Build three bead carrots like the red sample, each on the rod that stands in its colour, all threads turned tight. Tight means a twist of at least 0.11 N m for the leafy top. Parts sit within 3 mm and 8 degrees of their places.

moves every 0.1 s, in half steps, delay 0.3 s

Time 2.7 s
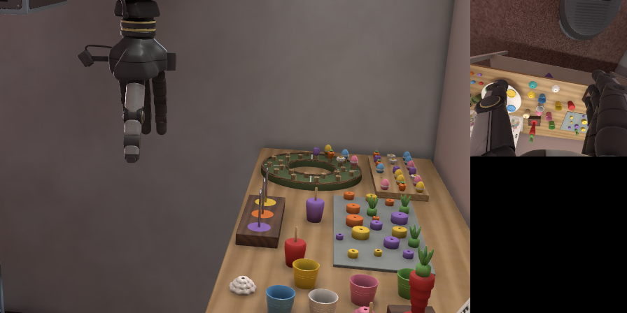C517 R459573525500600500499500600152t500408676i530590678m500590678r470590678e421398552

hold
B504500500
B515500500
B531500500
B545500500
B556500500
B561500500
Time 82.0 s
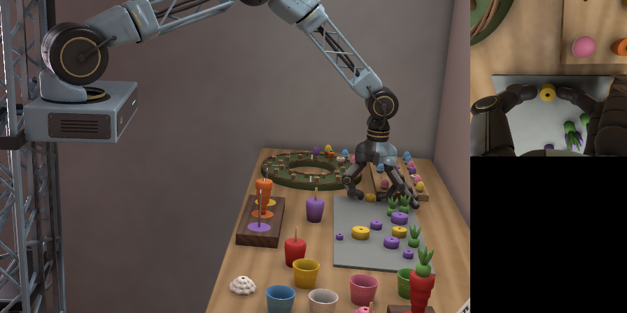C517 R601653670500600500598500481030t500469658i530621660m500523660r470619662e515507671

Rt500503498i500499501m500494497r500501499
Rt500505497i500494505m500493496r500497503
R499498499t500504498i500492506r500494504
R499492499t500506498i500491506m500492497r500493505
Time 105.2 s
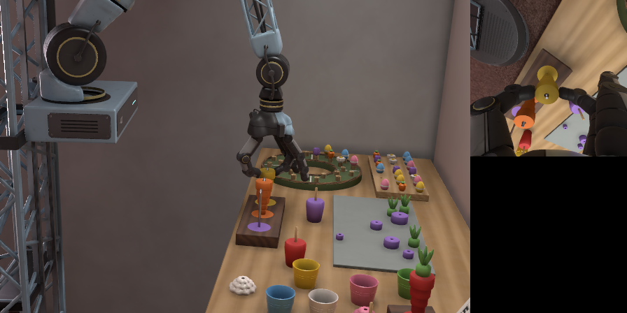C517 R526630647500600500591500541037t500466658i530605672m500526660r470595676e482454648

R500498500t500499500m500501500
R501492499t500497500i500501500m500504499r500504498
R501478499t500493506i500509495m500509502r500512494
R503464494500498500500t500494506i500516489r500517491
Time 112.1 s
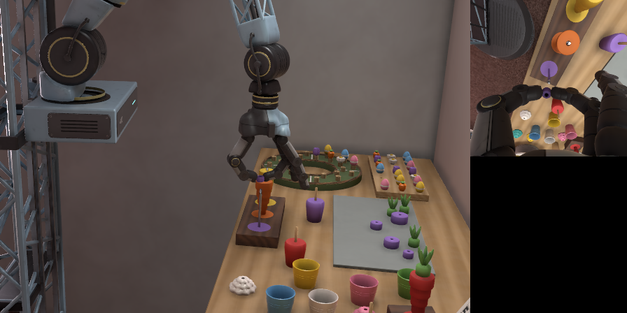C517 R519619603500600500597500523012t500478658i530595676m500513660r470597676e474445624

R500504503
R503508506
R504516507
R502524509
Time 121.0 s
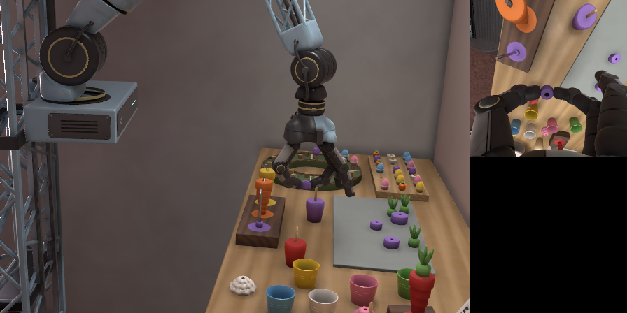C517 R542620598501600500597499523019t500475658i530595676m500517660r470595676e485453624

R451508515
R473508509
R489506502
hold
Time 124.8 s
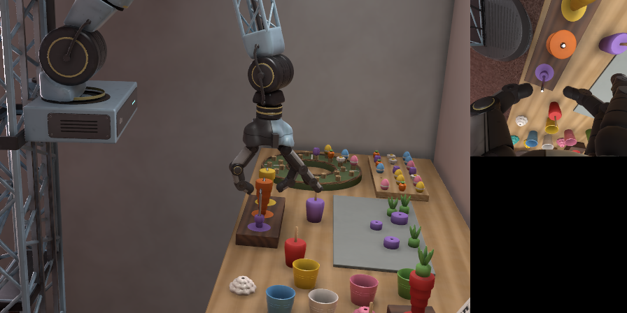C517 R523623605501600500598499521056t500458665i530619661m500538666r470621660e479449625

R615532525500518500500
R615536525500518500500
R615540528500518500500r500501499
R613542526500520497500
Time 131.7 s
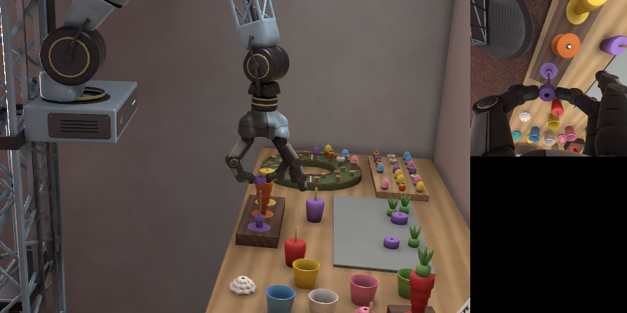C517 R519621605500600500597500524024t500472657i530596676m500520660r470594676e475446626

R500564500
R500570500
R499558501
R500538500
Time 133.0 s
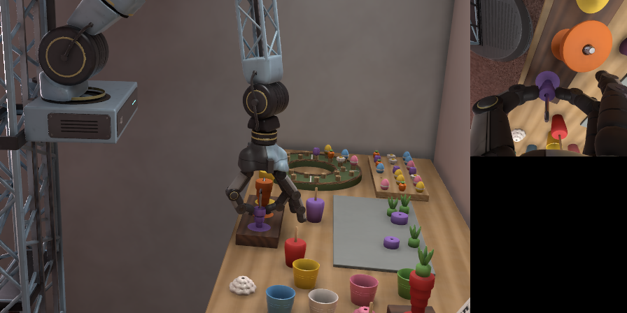C517 R520640605500600500597500523025t500472657i530596676m500520660r470594676e492460618

R500492500t500499500m500501500
R500476500t500494500i500502499m500505499r500502499
R501458499t500491500i500515492m500511499r500515492
R507436499500502500500t500490505i500517490m500513502r500520489
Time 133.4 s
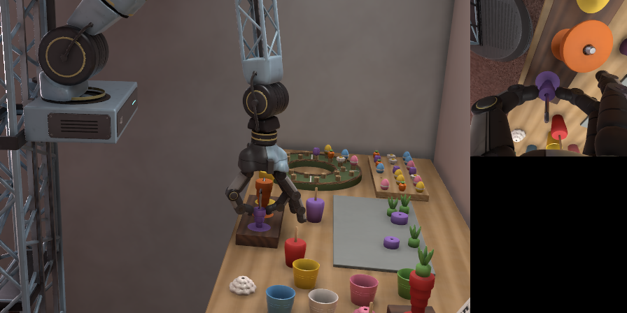C517 R520641605500600500597500523028t500471658i530596676m500522660r470594676e492460618

R517422498500506500500t500490510i500516490m500513507r500520488
R537420496500512500500t500491513i500512491m500510511r500516489
R556430493501518501500t500495508i500511491m500507509r500511491e470478544
R581452488500526503500t500499503i500509492r500507494e501502540
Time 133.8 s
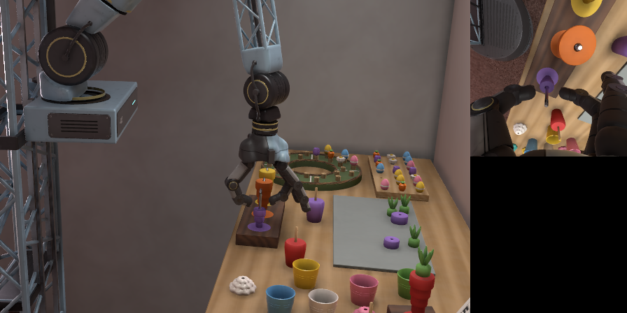C517 R520633605500600500597500523044t500464658i530608670m500531660r470606670e486454621

R600476488499532501500t500499500e530524532
R611500485500534500500t500501499r500505496e554542527
R617516485500534500500e567556523
R617528485500536500500t500503498r500503497e574566519
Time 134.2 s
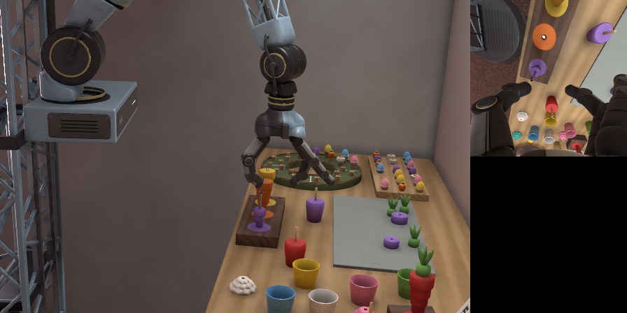C517 R529619603500600501599500514063t500455670i530620661m500542670r470622660e479449629

R617534485499536499500t500501499
R614538485499536499500
R614542485500536497500
R611548485500534497500
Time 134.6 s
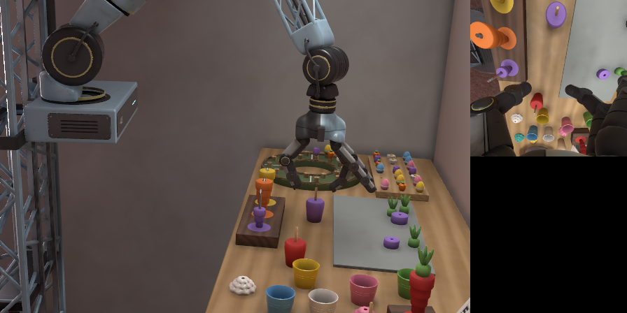C517 R554620600499600500599501486063t500456670i530624657m500542671r470625657e492460633

R608550485500534497500
R597552487500532497500
R584552488500528497500
R561546490500520497500
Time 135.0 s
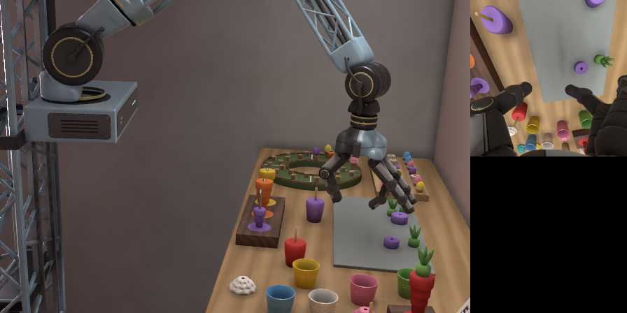C517 R577628597499600500592501462062t500456669i530624657m500542671r470625657e507476636

R543534493500514497500
R523520495499508496500
R509510498
R501504499
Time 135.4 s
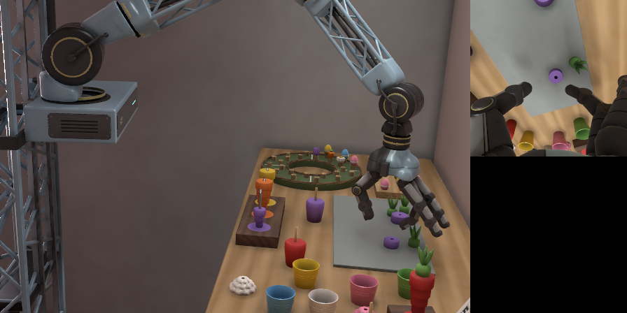C517 R594638595499600501583502445062t500456669i530624657m500542671r470625657e518494635

R500502500500500500500
Re501504507
hold
hold
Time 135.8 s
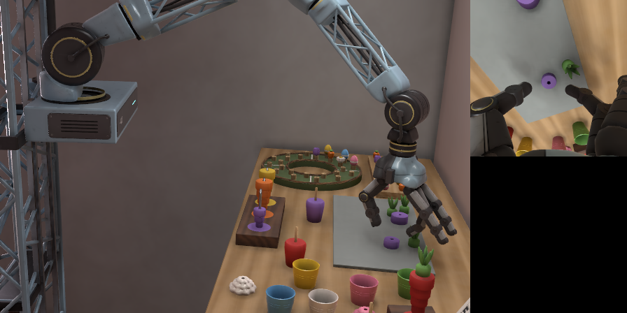C517 R598641594500600500581500442062t500456669i530624657m500542671r470625657e519497635

hold
hold
hold
R499512499t500503495m500496495
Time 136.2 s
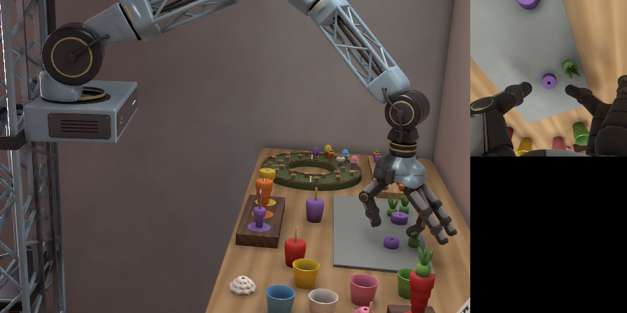C517 R598641594500600500581500442062t500456669i530624657m500542671r470625657e520497636

R499524499t500505492m500495492
R499538499t500504493m500495493
R501542499t500502495m500496493
R500540500m500496496
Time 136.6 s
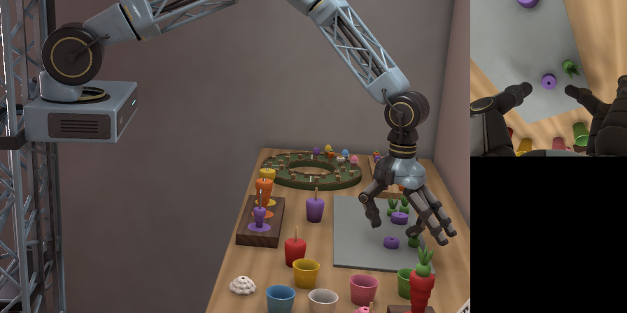C517 R597643594500600500581500442058t500458667i530624657m500539669r470625657e520498636

R500532500t500501498m500496497
R501520501t500501498m500496499
R500510500t500503499m500495500
Rt500503500m500495500
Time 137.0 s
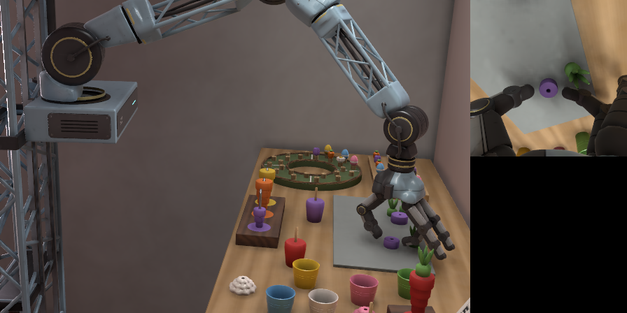C517 R597651594499600500581501442048t500462660i530624657m500534661r470625657e522503634

Rt500504500m500495500
Rm500495500
Rt500503500m500495500
Rt500505500m500495500
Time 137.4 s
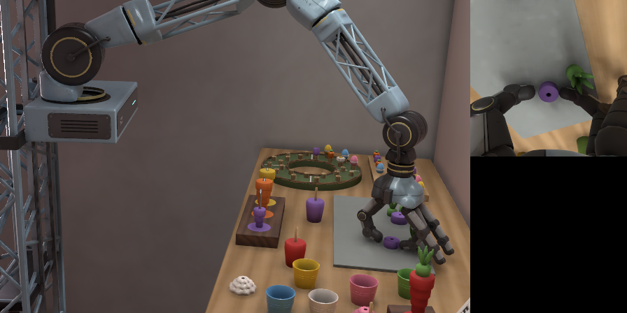C517 R597653594500600500581500442040t500465658i530624657m500528660r470625657e523505634

Rt500506500m500495500
Rt500502499i500500501m500498498r500499501
Rt500502498i500496504m500495497r500494505
Rt500504498i500493506m500492496r500493506
R500496500i500493506r500492506
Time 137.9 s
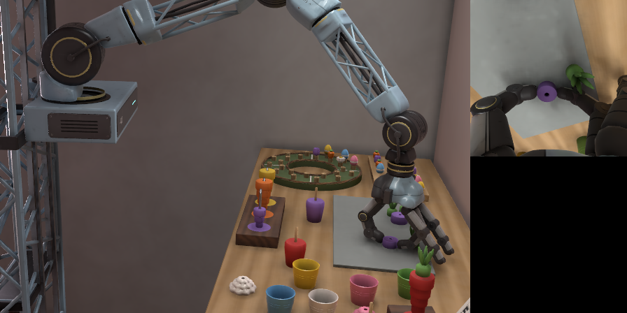C517 R597653594500600500581500442032t500469658i530624657m500524661r470625657e523505634

R500490500t500505499i500492506m500491497r500492506
R497476500t500506498i500492506r500492506
R493460501500496500500i500492506r500492505
R479438503500490500500i500492505r500492505
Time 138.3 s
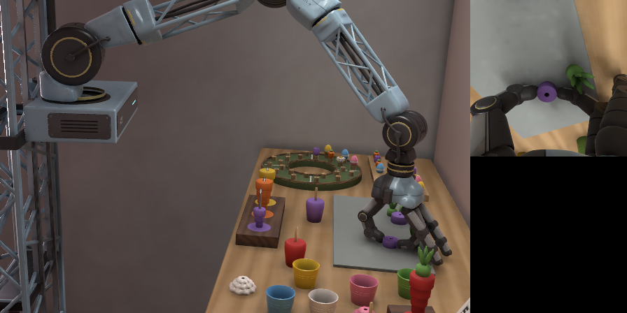C517 R597653594500600500581500442031t500469658i530619662m500523660r470618662e523505634

R462424505500486500500i500492505r500492505
R442418507500478500500i500492505r500492505e451412509
R423422511500472500500i500492504r500492505e443406509
R403436513500466500500r500493504
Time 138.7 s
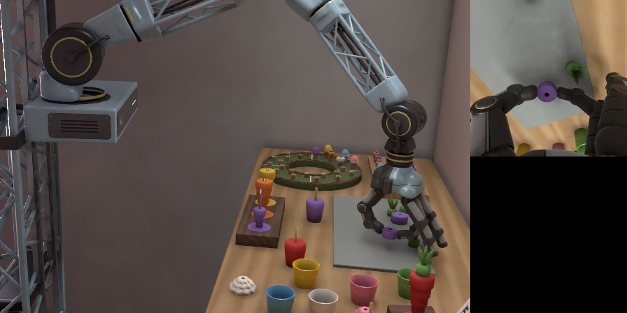C517 R596645594500600500583500444031t500469658i530610669m500523660r470608669e520498634

R390446513500464503500
R382458513500464503500i500495502
R382466516500464503500
R379474516500464503500
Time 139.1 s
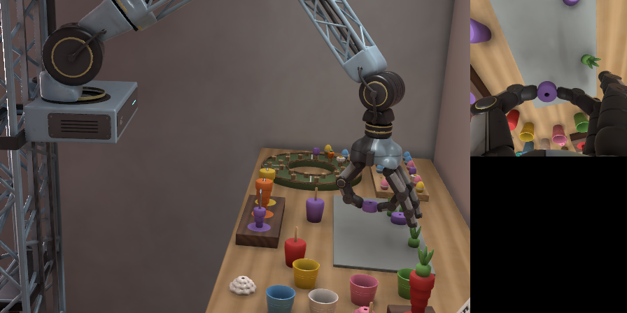C517 R581630596501600500592499460031t500469658i530600674m500523660r470599675e508479635

R378478514500462503500
R376482516501464501500e434440484
R379484516501464501500e436446486
R386488515500468503500e441454483
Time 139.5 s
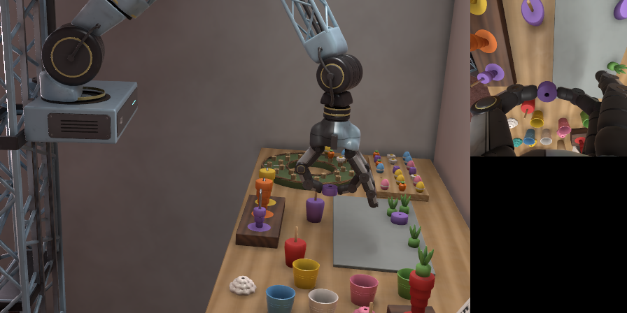C517 R557623599501600500599499485031t500469658i530595676m500523660r470597676e494462632

R398494512500470503500e450464484
R422498509500476503500e464474487
R444500507500484503500
R469502504500492503500
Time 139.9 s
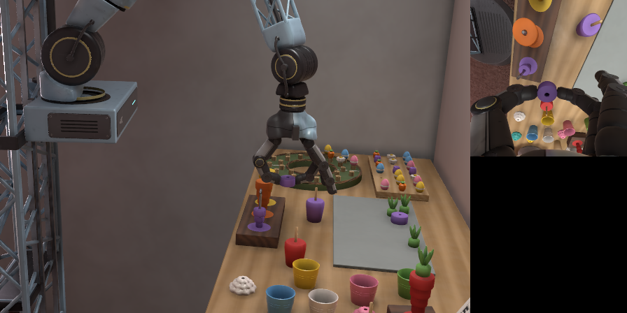C517 R533619603501600500599499510031t500469658i530595676m500523660r470597676e480450629

R484502501
hold
R500500500500500500500
hold
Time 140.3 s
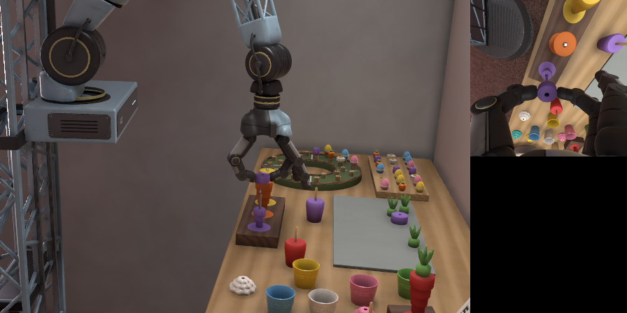C517 R520619604500600500597500523031t500469658i530595676m500523660r470597676e474446626

hold
hold
R503504500
R503508500
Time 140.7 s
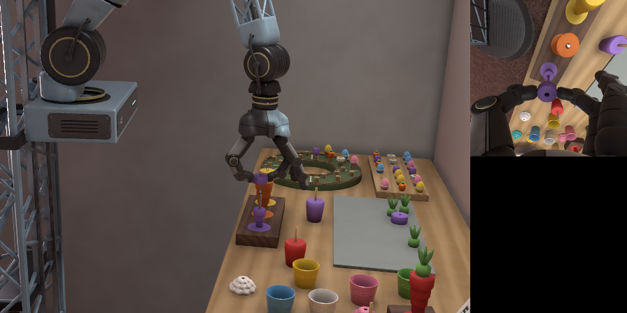C517 R519619604500600500597500523031t500469658i530595676m500523660r470597676e474446626

R503514500
R503518500
R501526499
R501536499
R499548499
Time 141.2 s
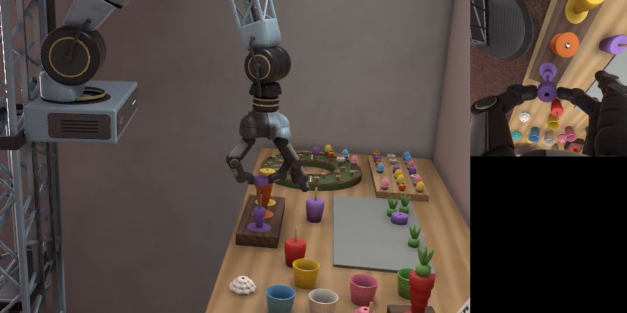C517 R520621605500600500597500523031t500469658i530595676m500523660r470597676e476447626

R500554500
R500546500
R500532500
R499514501
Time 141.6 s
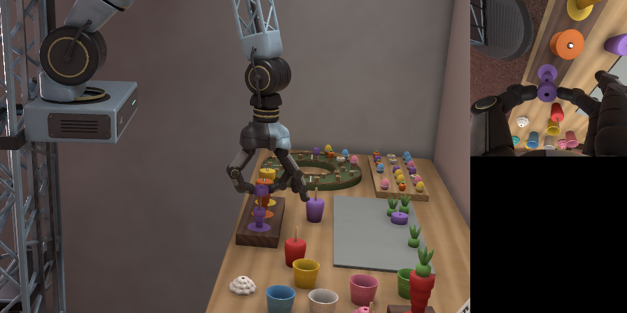C517 R520628604500600500597500523031t500469658i530595676m500523660r470597676e482451624

hold
R500500500
hold
Rt500504499m500493497
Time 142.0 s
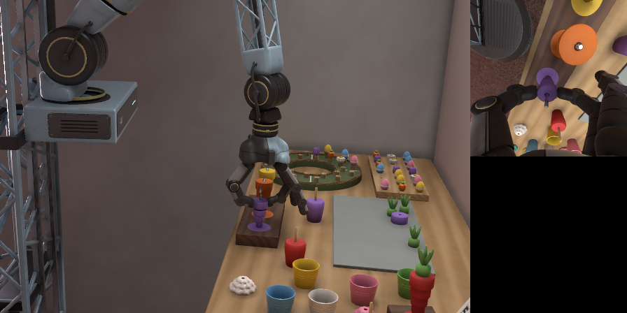C517 R520635604500600500597500523031t500469658i530595676m500523660r470597676e488456620

Rt500501499m500498499
R500502500t500499500m500501500
hold
Rt500499500
R500496500t500499500m500501500
R500492500t500497500m500503500
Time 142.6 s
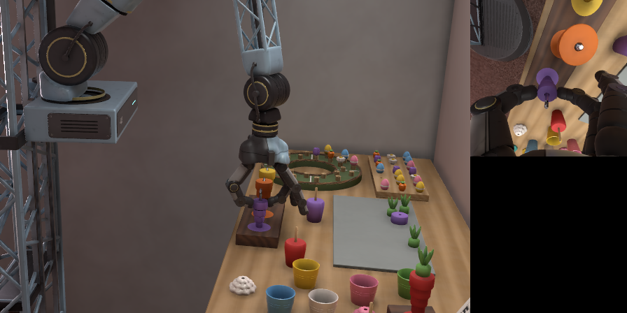C517 R520636604500600500597500523032t500468658i530595676m500524660r470597676e488456620

R500478500t500493501i500510495m500509500r500509495
R500460500t500490507i500519489m500511503r500516490
R507440502t500489512i500520488m500512508r500516490
R518428505t500491514i500518488m500512512r500516489
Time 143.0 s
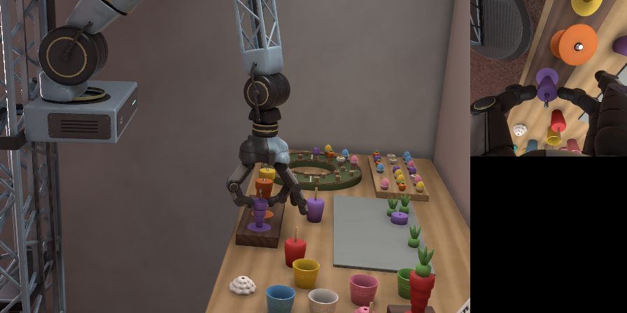C517 R520635604500600500597500523035t500467658i530595676m500525660r470597676e488456620

R539432513t500494512i500511492m500506511r500513490
R560448518500498500500t500498506i500508493m500505507r500510492
R584476526t500498502i500505496m500502504e515512540
R601498530500496500500t500501499
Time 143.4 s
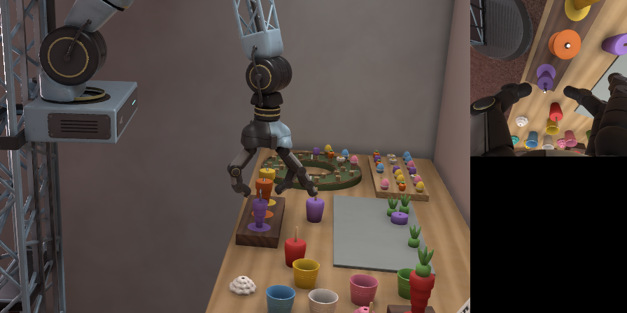C517 R522624605500600500597500523062t500455668i530616664m500540668r470614665e479449625

R610516535t500502498
R613526535500498500500t500503498r500501499
R613530535500498500500t500501499
R614532536500496500500
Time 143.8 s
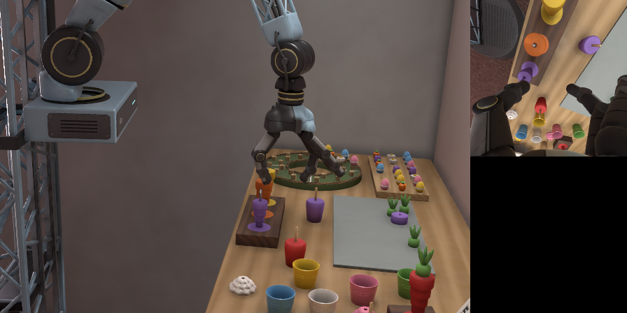C517 R534617609500600500597500524070t500451675i530624657m500545676r470624658e480450632

R613534535500496497500
R613536535500496497500
R613536535e558572522
R613536535500498497500e558578522
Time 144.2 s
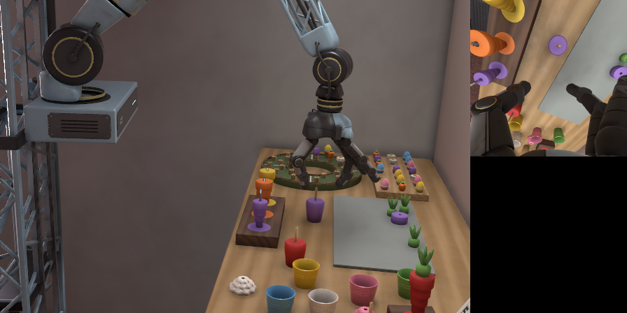C517 R558622616499600500597501526069t500453674i530625657m500545676r470624657e494462637

R612538533500496497500e556582517
R609538530e555584512
R602538529e549584509
R591536528503498497500e544578506
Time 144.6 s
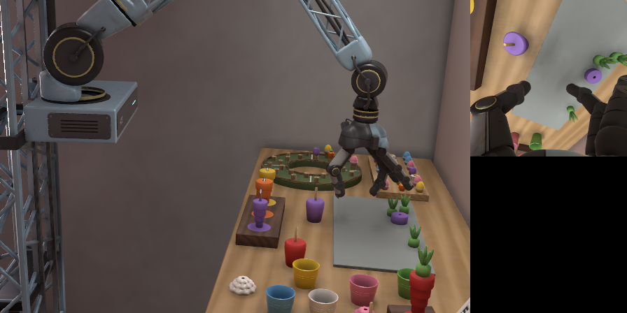C517 R584630624499600500596501528069t500453674i530625657m500545676r470625657e507477642

R570530520e532564503
R550522514500498497500e523546501
R528512507
R514504503
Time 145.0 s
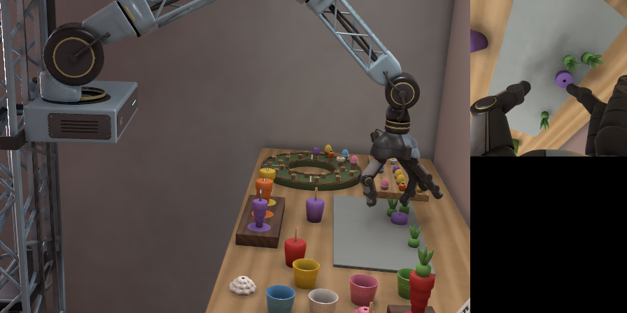C517 R604638630499600500595501530069t500453674i530625657m500545676r470625657e517495645

hold
hold
hold
R500500500
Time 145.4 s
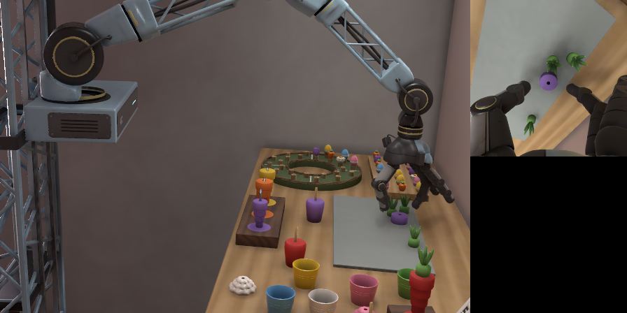C517 R612641632499600500595501531069t500453674i530625657m500545676r470625657e520502645

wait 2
R499512499t500503495m500496495
R497526500t500505493m500495493
R497538500t500505492m500496492
R500540500t500504493m500496493
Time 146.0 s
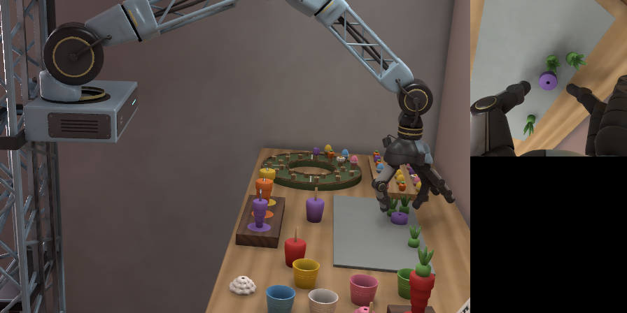C517 R612641632500600500595500531069t500453674i530625657m500545676r470625657e520502645

R500538500t500503495m500496493
R499534501t500502497m500496493
R499522501t500501497m500496495
R500510500t500501496m500496497
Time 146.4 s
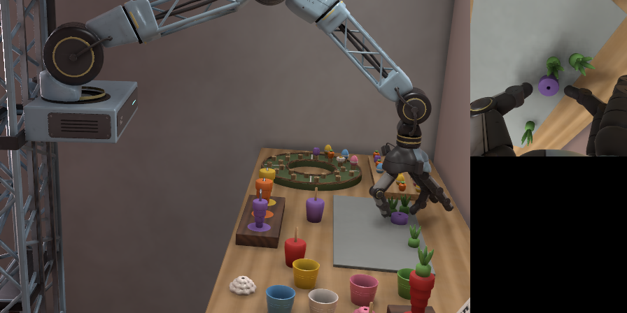C517 R611648632500600500595500531057t500459666i530625657m500539667r470625657e522506644

Rt500502496m500496499
Rt500503498m500495500
Rt500503500m500495500
Rt500503500m500495500
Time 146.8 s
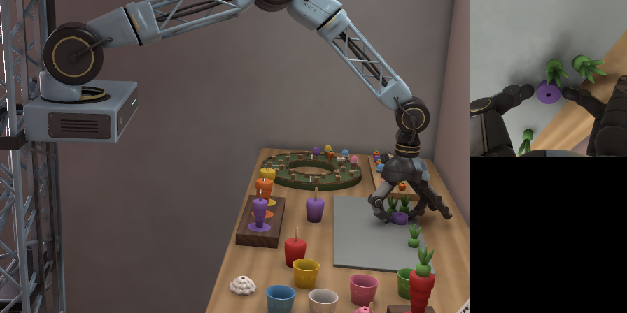C517 R611653632500600500595500531048t500462660i530625657m500533660r470625657e523509644

Rt500503500m500495500
Rt500500501m500498499r500499501
Rt500501500i500497503m500495497r500494505
Rt500503499i500492507m500493496r500493506
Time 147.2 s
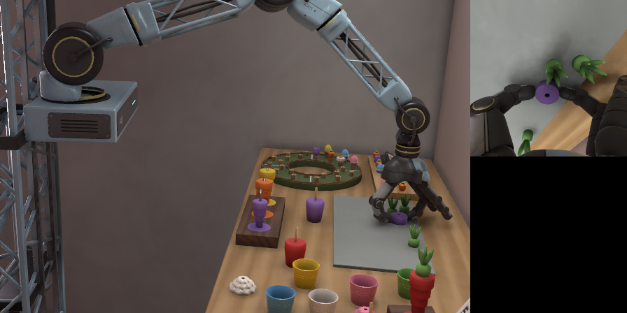C517 R611653632500600500595500531040t500465658i530625657m500528660r470625657e523509644

Ri500491508r500492506
Rt500504498i500491507m500494498r500492506
Ri500491506r500492506
R500496500i500493505r500492505
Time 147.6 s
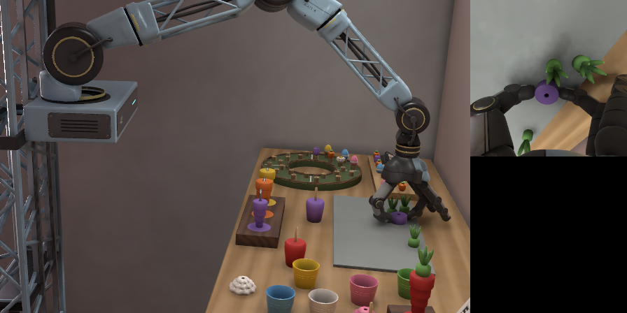C517 R611653632500600500595500531039t500465658i530620661m500527659r470619661e523509644

R500490500t500506498i500492505m500492498r500492505
R497474500i500492505r500492505
R496458498i500494503r500492505
R486434497i500495503r500492505
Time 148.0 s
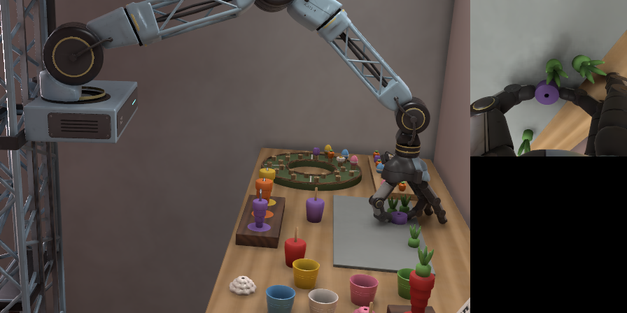C517 R611653632500600500595500531038t500465658i530610669m500527659r470609668e523509644

R473420492i500496502m500491497r500493504
R447418483500502500500i500495502e457412501
R423428475e449406501
R402444470501504501500e444406495
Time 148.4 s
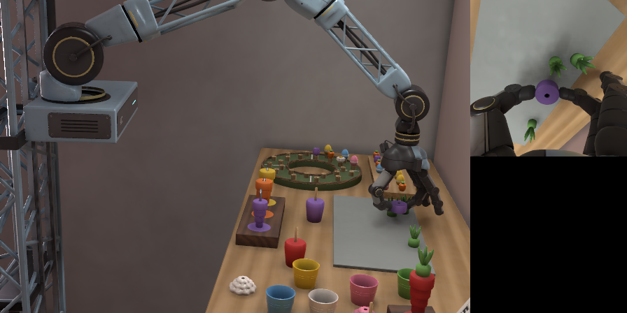C517 R610643632500600500595500531038t500466658i530602673m500527660r470600674e521503644

R387456465i500497501r500499500
R377468460500504503500
R374474460
R373480462499504501500r500498500
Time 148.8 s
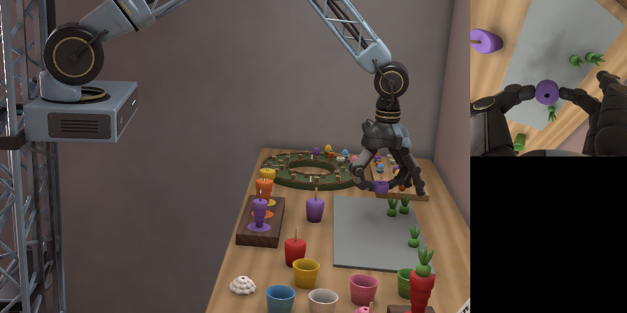C517 R596630628501600500595499530038t500466658i530598675m500527660r470597676e511484644

R372482460
R372482460500504503500
R373482459
R374484460500504503500e443448476
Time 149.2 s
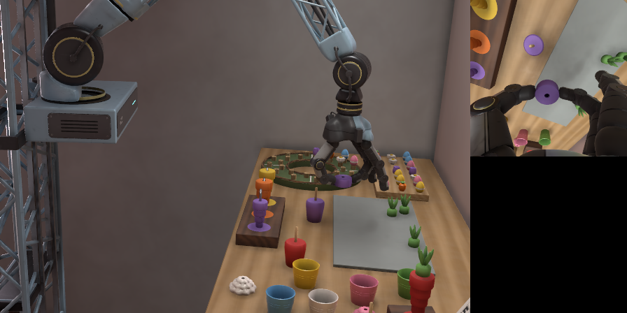C517 R568624619501600500596499527038t500466658i530595676m500527660r470595676e498467639

R376486462e444452478
R383490464500504503500
R395494466
R419496474
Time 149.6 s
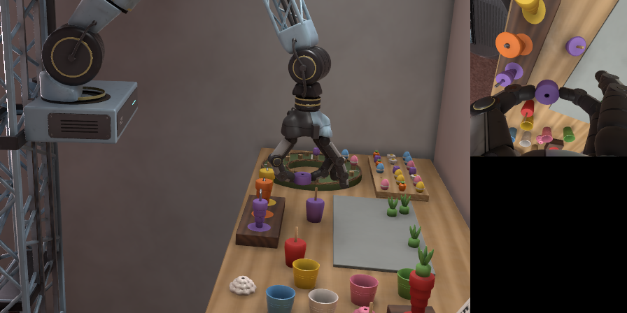C517 R542621612501600500597499525038t500466658i530595676m500527660r470594676e486454633

R443498482
R469500490499502501500
R485502495
hold
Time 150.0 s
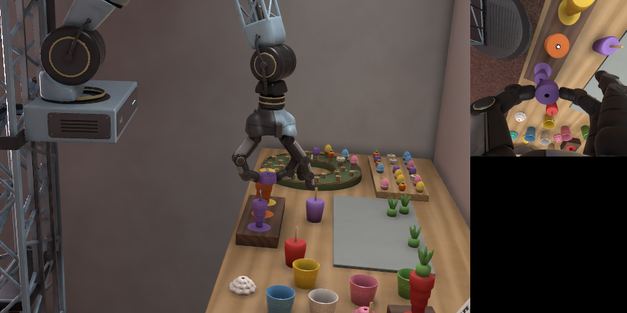C517 R522619606501600501597499524038t500466658i530595676m500527660r470594676e476447627

hold
hold
hold
hold
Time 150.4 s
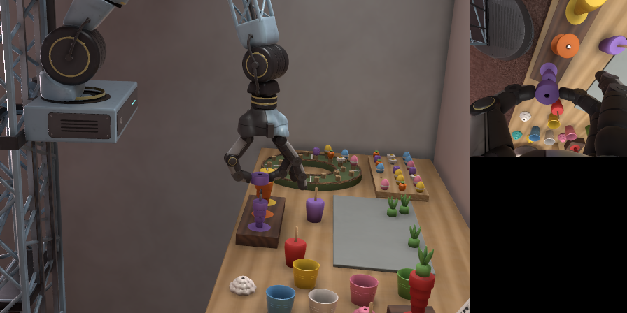C517 R519620605501600500597500523038t500466658i530595676m500527660r470594676e474446626

R501504499
R504508499
R504514499
R503520500
R501532499
